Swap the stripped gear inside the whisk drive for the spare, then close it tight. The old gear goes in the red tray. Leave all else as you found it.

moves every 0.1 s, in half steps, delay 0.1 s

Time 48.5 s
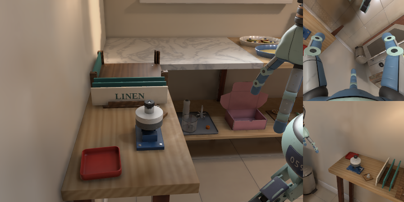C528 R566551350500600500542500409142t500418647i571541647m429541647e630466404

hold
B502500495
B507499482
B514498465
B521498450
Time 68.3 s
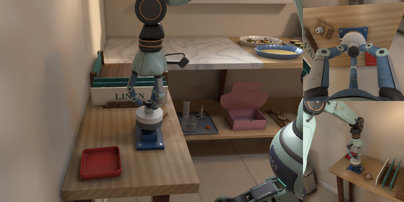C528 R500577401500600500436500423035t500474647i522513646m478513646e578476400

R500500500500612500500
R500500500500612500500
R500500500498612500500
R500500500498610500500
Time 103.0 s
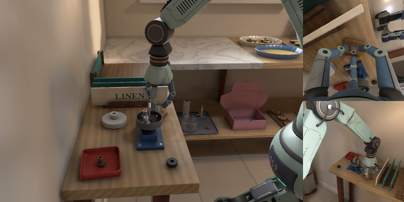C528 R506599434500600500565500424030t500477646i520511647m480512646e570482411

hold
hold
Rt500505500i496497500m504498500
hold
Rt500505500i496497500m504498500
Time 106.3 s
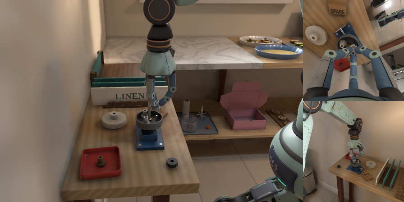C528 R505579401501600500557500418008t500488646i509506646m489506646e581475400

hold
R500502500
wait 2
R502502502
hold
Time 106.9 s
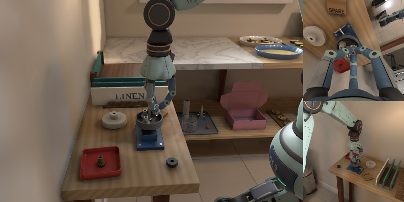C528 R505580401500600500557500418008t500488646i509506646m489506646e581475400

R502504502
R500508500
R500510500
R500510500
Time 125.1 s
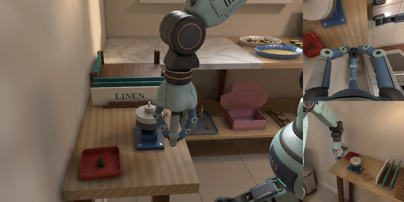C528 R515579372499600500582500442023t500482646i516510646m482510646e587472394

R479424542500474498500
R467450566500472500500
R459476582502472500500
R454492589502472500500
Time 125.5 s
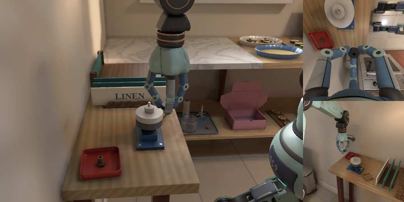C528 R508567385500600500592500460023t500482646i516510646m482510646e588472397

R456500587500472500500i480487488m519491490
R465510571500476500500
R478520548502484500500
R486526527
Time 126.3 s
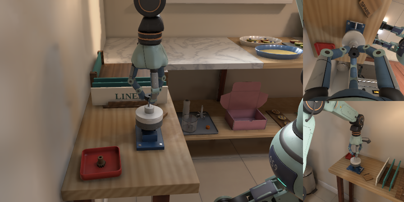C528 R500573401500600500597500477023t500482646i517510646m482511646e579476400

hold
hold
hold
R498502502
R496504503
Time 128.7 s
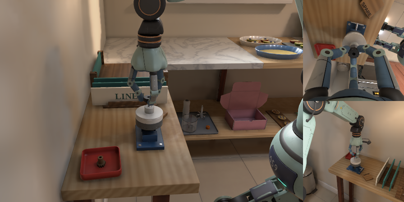C528 R499575401500600500597500477023t500481646i517509646m482510645e578476400

R500500498
R496498499
R496496501i479488487
R498500500
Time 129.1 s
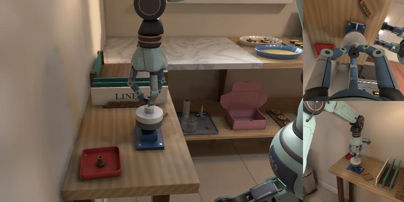C528 R499574401500600500597500477023t500481646i517509646m482510645e578476400

hold
R500504500t501515492
R500504500
R500506500
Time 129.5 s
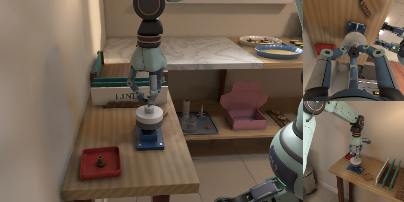C528 R499575401500600500597500477022t500482646i517509646m482510645e578476400

hold
R500502502
R503500504
R502502502
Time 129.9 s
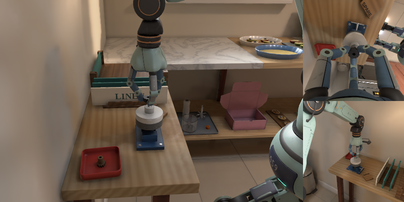C528 R499575401500600500597500477022t500482646i517509646m482510645e578476400

R500502500
R500504498
hold
R500506500
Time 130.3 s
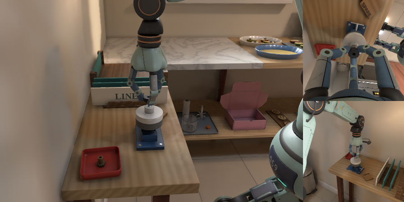C528 R499575401500600500597500477022t500482646i517509646m482510645e578476400

R500504502
R502502500
R502502498
hold
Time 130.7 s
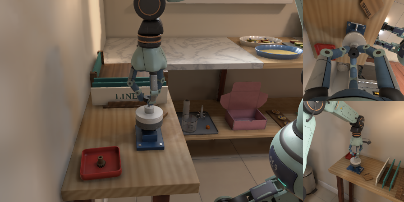C528 R499575401500600500597500477022t500481646i517509646m482510645e578476400

hold
R500504500
R500506500
R502502500t501515493m517492492
hold
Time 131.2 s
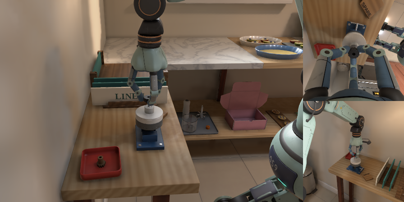C528 R499575401500600500597500477022t500482646i517509646m482510645e578476400

R502502498
R500502498
hold
R500502500
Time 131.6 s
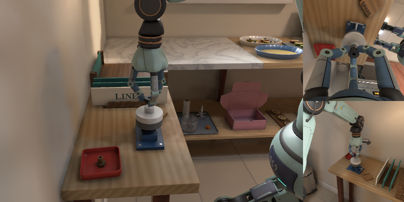C528 R499575401500600500597500477023t500482646i516510646m482510646e578476400

R500504500
R500504500
R500504500
R500504500
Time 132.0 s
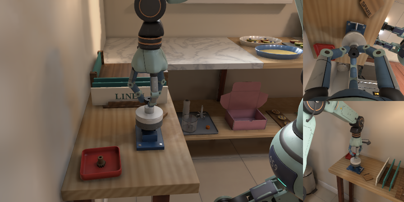C528 R499576401500600500597500477023t500482646i516510646m482510646e578476400

R500504500
R500504500
R500504500
R500504500
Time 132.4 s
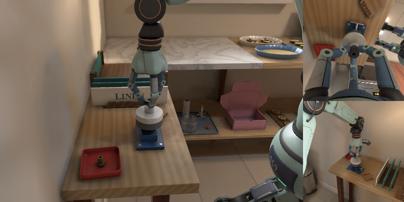C528 R499577401500600500597500477023t500482646i516510646m482510646e578476400

R500504500
R500504500
R500504500
R500506500
hold
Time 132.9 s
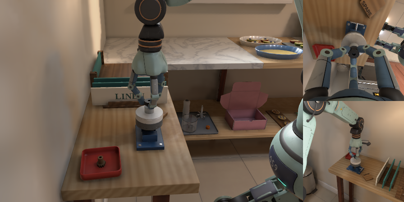C528 R499577401500600500597500477022t500482646i516510646m482510646e578476400

R498506500
Rt501514494m518492491
R500506500500500498500t501514494
R500504500t501514494
Rt501514493
Rt501514493
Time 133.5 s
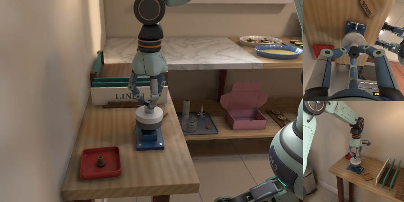C528 R499577401500600500597500477023t500482646i516510646m482511646e577477400

R500500500t501514493
Rt501514494
Rt501514494
Rt501514494
Rt501514493
Rt501514493
R500502500500508500500t501514493
R500504500500520500500t501514493
R500504500500550500500t501514493m517491491
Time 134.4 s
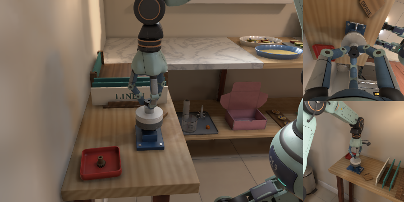C528 R499577401500600500596500472023t500482646i517510646m482511646e577477400

R502504502500586500500t501514493
R502502502500606500500t501514493
R502502502500608500500t501514493
R504504499500612500500t501514493i479488488
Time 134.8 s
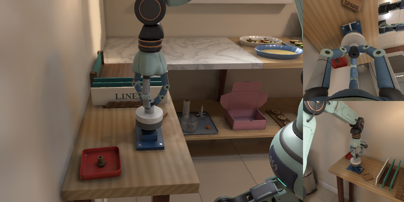C528 R499577401500600500562500421023t500482646i517510646m482511646e578476400

R504502499500612500500t501514493
R504502499500610498500t501514493i479488487
R504502499500610498500t501514493
R504502497500612500500t501514493
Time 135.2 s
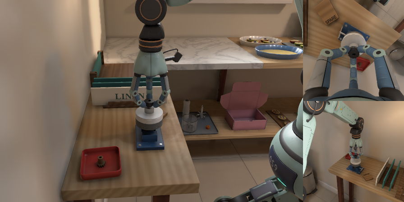C528 R500577401500600500483500401023t500482646i516510646m482510646e578476400

R502502498500610500500t501514494i480488488
R502502498500612500500t501514494
R501502496500610500500t501514493
R501502496500610500500t501514493
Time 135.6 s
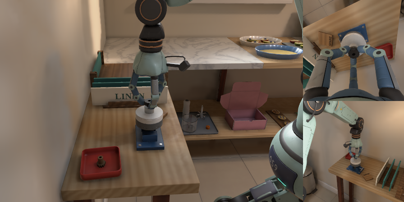C528 R500577401500600500416500446023t500482646i516510646m482510646e578476400

R501502496500608500500t501514493i479487487
R499502496500610500500t501514493i480488488
R499502496500612500500t501514494
R499502496500612500500t501514494i480487488
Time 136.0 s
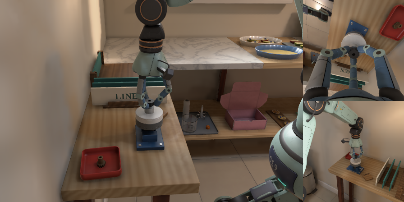C528 R500577401500600500403500524023t500482646i516510646m481511646e578476399

R498502498500610500500t501514494
R498502498500610500500t501513494
R498502498500612500500t501514493
R498502498500608500500t501514493
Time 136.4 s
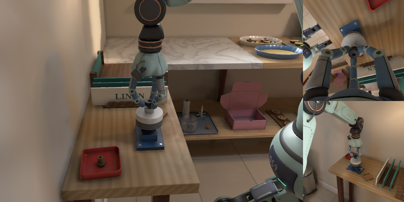C528 R500577400501600500461500592023t500482646i516510646m482511646e577477399

R498502498500608502500t501514493
R498502500500612502500t501513494
R498502500500610500500t501513494
R498502500500612500500t501513494
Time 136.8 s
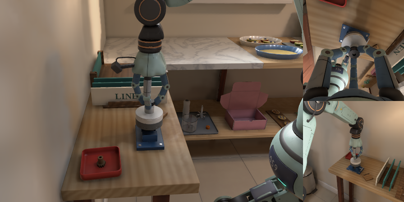C528 R499577400500600500531500595023t500482646i516510646m482511646e577477399

R498502500500610500500t501513494
R498502502500610500500t501513494
R500502502500610500500t501513494
R500502502500578500500t502513494
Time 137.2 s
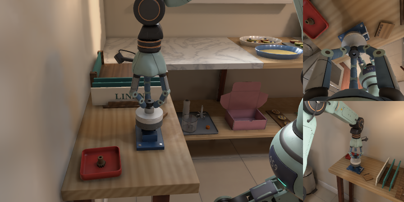C528 R499577401500600500591500542023t500482646i516510646m482511646e577477400

R500502500500532500500t502514494
Rt502514493
R500502500500500500500t502514493i479488488
Rt501512494i481489489m515492492
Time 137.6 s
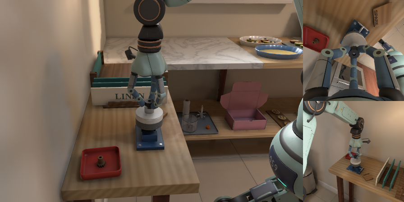C528 R499578401500600500598500518023t500482646i517510646m482511646e577477400

R500502500500498500500t501506498i491495496m507496497
R500502500500496500500t500499500i501500500m499500500
R500500500500494500500t500497500i502501500m498501500
R502498500500492500500t500496500i504502500m496502500
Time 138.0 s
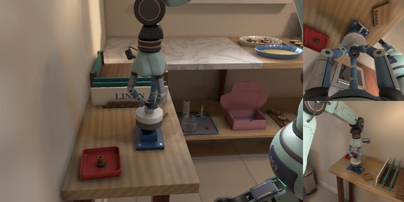C528 R499577401500600500598500519025t500481646i518511646m481511646e577477400

R502498500500462500500t500496500m497502500
R502498500500420500500
R500500500500398500500t500497500i502501500m501500500
R500500500500392500500m501500500
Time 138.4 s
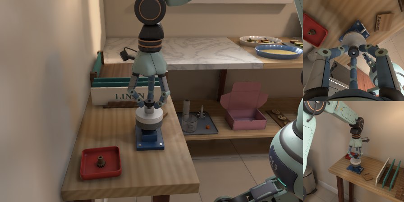C528 R500577401500600500582500557033t500477646i521512646m478513646e578476400

R500500500500390500500t500498500m500500501
R500500500500390500500
R500500500500390500500
R500500500500390500500
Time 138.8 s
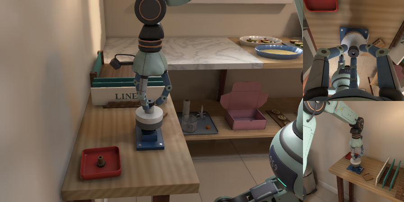C528 R500577401500600500514500599035t500474646i522513646m478513647e578476400

R500500500500388500500
R500500500500388500500
R500500500500390498500
R500500500500392498500
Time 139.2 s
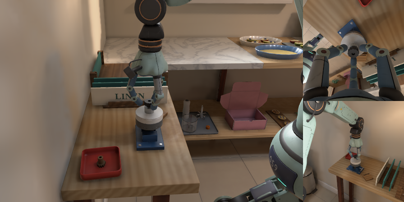C528 R500577401500600500429500570035t500474646i522513646m478513647e578477400

R500500500500388500500
R500500500500388500500
R500500500500390500500
R498500500500390500500
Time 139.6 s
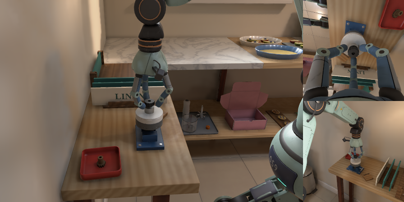C528 R500577401500600500400500505035t500474646i522513646m478513647e577477400

R500500500500388500500
R500500500500390500500
R500500500500390500500
R500500500500390500500
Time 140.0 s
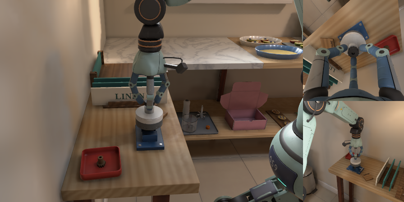C528 R499577401500600500430500429035t500474646i522513646m478513647e578477400

R500500500500390500500
R500500500500388500500
R500500500500390500500
R500500500500388500500
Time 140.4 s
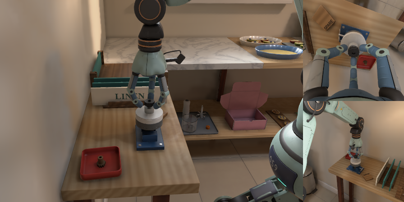C528 R499577401500600500505500400035t500474646i522513646m478513647e578477400

R500500500500390500500
R500500500500388500500
R500500500500390500500
R500500500500390500500
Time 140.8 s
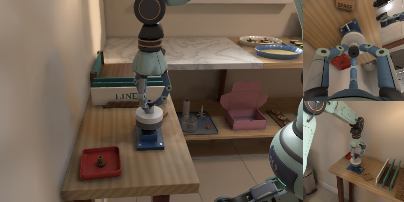C528 R499577401500600500577499436035t500474646i522513646m478513647e577477400

R500500500500422500500
R500500500500466500500
hold
R500500500500500500500
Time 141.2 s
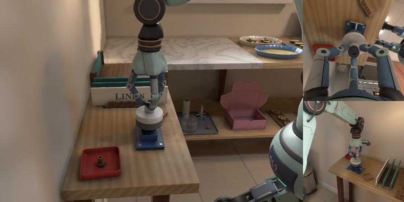C528 R499577401501600500597499477035t500474646i522513646m478513647e577477400

Rt500502500i498499500m502498500
Rt500504500i496497500m505497500
R500500500500502500500t500504500
R500502500500504500500t500504500i496497500m505497500
R500502500500508500500t500504500i501500500m505497500
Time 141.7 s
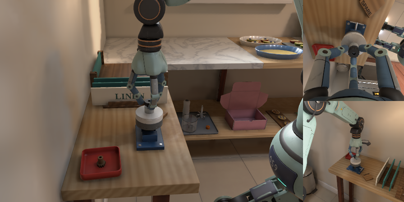C528 R499577401501600500597499476028t500478646i519511647m481511647e577477400

R500502500500538500500t500504501m501499500
R500502500500580500500t500501499i496499498m504498498
R500502500500604500500t500509495i484492493m513491492
R500502500500608500500t500517491i476487487m522485486
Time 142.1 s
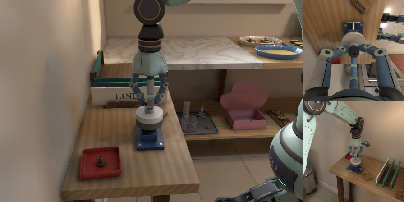C528 R499577401500600500580499440026t500480647i519511646m483511647e577477400

R500500500500612500500t500521489i474485484m526483482
R500500500500612500500m525483483
R500500500500612500500m524483483
R500498500500612500500
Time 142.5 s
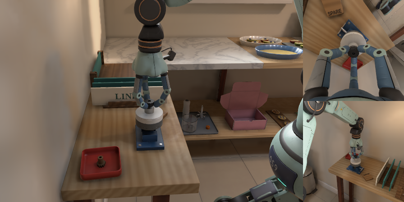C528 R499578401500600500509500400022t500481646i517509646m485510646e577477400

R500498500500610500500
R500500500500610500500
R500498500500612500500m523482483
R500498500500610500500
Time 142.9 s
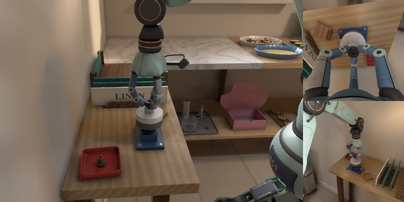C528 R499578401500600500433500426022t500481646i517509646m485510646e577477400

R500498500500610500500
R500498500500612500500
R500498500500610500500
R500498500500610500500
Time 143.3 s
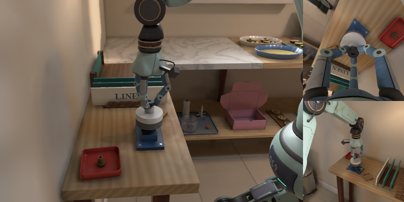C528 R499578401500600500400500500022t500481646i517509646m485510646e577477400

R500498500500614500500
R500498498500612500500i477486485m523481483
R500498498500612502500
R500498498500612502500
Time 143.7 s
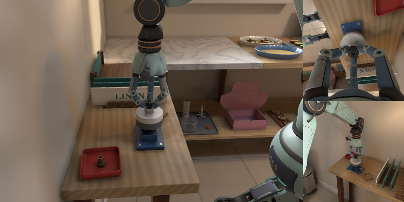C528 R500578401501600500433501574022t500481646i517509646m484509646e577477400

R500498498500612500500
R500498498500610500500
R500498498500610500500
R500498498500612502500
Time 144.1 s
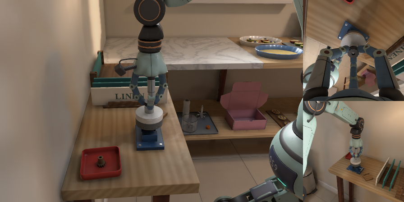C528 R500578401501600500509500600022t500481646i517510646m484509646e577477400

R498498498500612502500
R498498498500612500500t500521489i478485486m523481483
R498498498500610500500
R498498498500608500500
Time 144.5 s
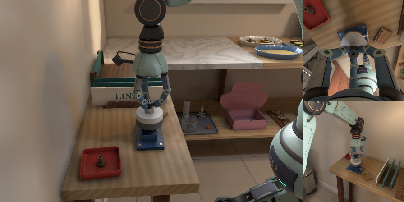C528 R500578401501600500580500559022t500481646i517510646m484509646e577477400

R498498500500578500500
R498498500500534500500
hold
hold
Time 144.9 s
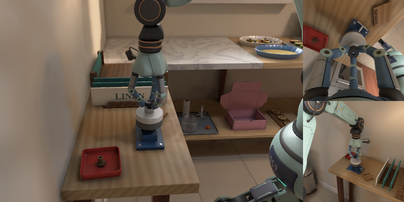C528 R500578401501600499598499518022t500481646i517510646m484509646e577477400

Rt500514493i485489491m516487490
R498498500500496500500t500503498i496497498m504497498
R498498500500494500500t500498500i501501500m499501500
R498498500500486502500t500497500i503502500m497502500
R498498500500450502500t500496500i504502500m497502500
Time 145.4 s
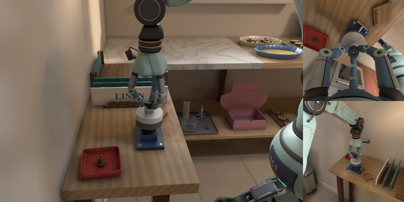C528 R500578401501600500598500521026t500479646i518511646m482511647e577477400

R500500500500410500500t500497500
R500502500500392498500m498501500
R500500500500390500500m498501500
R500500500500390500500t500499501m498501500
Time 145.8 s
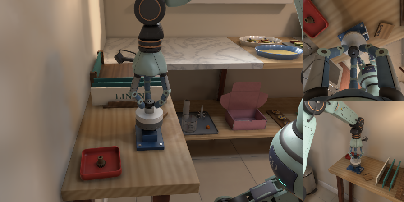C528 R499578401501600500564500577033t500476646i521513646m480512647e577477400

R502500500500390500500
R500500500500390500500
R500500500500388500500
R500500500500388500500
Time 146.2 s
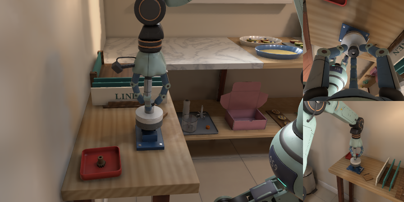C528 R500577401500600500488500599035t500475647i522513646m478513647e577477400

R500500500500388500500
R500500500500390500500i501500501
R500500500500388500500
R500500500500390498500
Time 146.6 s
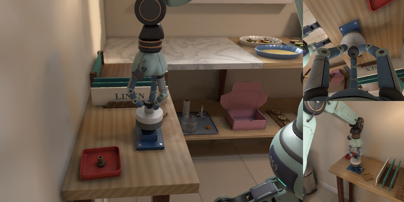C528 R500577401500600500418500557035t500475647i522513647m478513647e578476400

R500500500500390498500
R500500500500392500500
R500500500500388500500
R500500500500390500500
